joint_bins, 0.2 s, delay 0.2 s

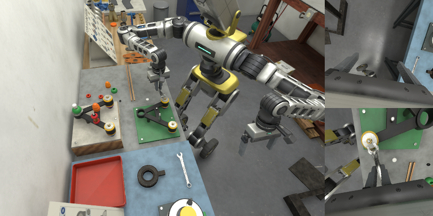R joints 77 45 -83 136 -98 95 19, 287 -128 104, 0 1 -100, 95 -31 0, 12. L joints 133 98 -113 129 -98 109 -92, 303 434 208, 13 22 -97, 87 -50 0, 110. Torso joints 325. Base. Camera 793 411 836, -45 -44 -78, -73 68 3

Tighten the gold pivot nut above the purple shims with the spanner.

126 125 126 127 125 127 131 0 128 128 128 128 128 128 128 255 128 128 128 128
